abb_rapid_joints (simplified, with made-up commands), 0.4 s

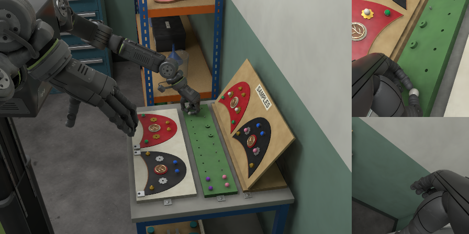R joints 37 122 -8 118 116 -70 20, 365 -388 546, 0 0 -100, 100 0 0, 81, tips 13 -10 103, 18 89 104, 3 90 105, -11 90 102, -24 88 86. L joints 14 53 -36 78 71 -32 -23, 490 369 5, 0 0 -100, -91 41 0, 4, tips 14 -26 91, 15 -48 92, 5 -36 62, -8 -34 55, -18 -33 50. Torso joints 904. Base. Camera 517 -872 923, -5 80 -60, 100 5 -2
T_ROB_R: MoveAbsJ [37.2,121.6,-8.3,117.6,116.1,-69.7,20.4], v10, fine, tool0;
T_ROB_R: g_MoveTo 80.6;
T_ROB_R: Set_thumb [12.5,-10.4,103.3];
T_ROB_R: Set_index [17.8,89.0,104.3];
T_ROB_R: Set_middle [3.3,89.6,105.3];
T_ROB_R: Set_ring [-10.5,89.9,102.2];
T_ROB_R: Set_little [-23.7,87.8,85.8];
T_ROB_L: MoveAbsJ [14.5,53.5,-36.3,78.0,71.3,-32.5,-23.1], v10, fine, tool0;
T_ROB_L: g_MoveTo 3.6;
T_ROB_L: Set_thumb [14.1,-25.9,90.6];
T_ROB_L: Set_index [15.3,-47.9,91.8];
T_ROB_L: Set_middle [5.4,-36.3,62.0];
T_ROB_L: Set_ring [-8.3,-33.6,55.4];
T_ROB_L: Set_little [-18.1,-33.1,50.0];
Set_torso [903.7];
Set_base [0.0,0.0,0.0];

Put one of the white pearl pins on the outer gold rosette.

T_ROB_R: MoveAbsJ [37.3,121.6,-8.3,117.6,116.1,-69.7,20.4], v10, fine, tool0;
T_ROB_L: MoveAbsJ [14.1,55.3,-35.8,81.0,70.2,-33.6,-20.3], v30, fine, tool0;
T_ROB_L: g_MoveTo 0.4;
T_ROB_L: Set_thumb [14.7,-28.7,89.2];
T_ROB_L: Set_index [15.8,-45.6,90.4];
T_ROB_L: Set_middle [5.4,-36.3,58.6];
T_ROB_L: Set_ring [-8.2,-33.6,52.0];
T_ROB_L: Set_little [-18.0,-33.1,47.5];
Set_base [0.0,0.1,0.0];
